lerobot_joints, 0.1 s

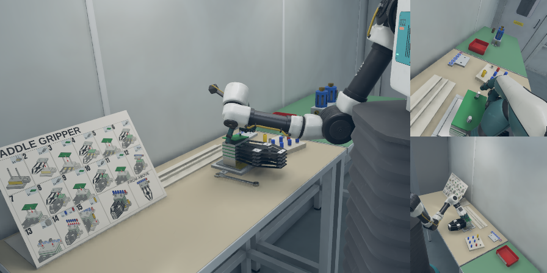R joints 21 2 83 -43 -108 119, 449 -382 969, 27 -23 -94, -58 -81 4, 68, tips 15 -10 123, 15 103 124, 7 44 71, -10 41 61, -22 40 57. Torso joints 463. Base. Camera 425 839 1394, 11 -94 -33, -99 -9 -7
{"j1.pos": 20.8, "j2.pos": 2.4, "j3.pos": 83.4, "j4.pos": -43.1, "j5.pos": -107.7, "j6.pos": 118.6, "grip.pos": 71, "thumb_x.pos": 15.0, "thumb_y.pos": -9.6, "thumb_z.pos": 123.4, "index_x.pos": 15.4, "index_y.pos": 103.3, "index_z.pos": 124.5, "middle_x.pos": 6.6, "middle_y.pos": 44.4, "middle_z.pos": 71.1, "ring_x.pos": -10.1, "ring_y.pos": 41.3, "ring_z.pos": 61.5, "little_x.pos": -21.8, "little_y.pos": 39.6, "little_z.pos": 56.7, "t1.pos": 462.9, "forward.pos": 0.0, "left.pos": 0.0, "turn_left.pos": 0.0}

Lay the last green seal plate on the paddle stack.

{"j1.pos": 21.4, "j2.pos": 2.4, "j3.pos": 84.6, "j4.pos": -43.3, "j5.pos": -108.9, "j6.pos": 117.4, "grip.pos": 76, "thumb_x.pos": 15.0, "thumb_y.pos": -12.9, "thumb_z.pos": 122.3, "index_x.pos": 15.3, "index_y.pos": 105.9, "index_z.pos": 123.6, "middle_x.pos": 6.6, "middle_y.pos": 43.7, "middle_z.pos": 73.8, "ring_x.pos": -10.2, "ring_y.pos": 41.4, "ring_z.pos": 62.5, "little_x.pos": -21.5, "little_y.pos": 39.7, "little_z.pos": 58.5, "t1.pos": 462.9, "forward.pos": 0.0, "left.pos": 0.0, "turn_left.pos": 0.0}
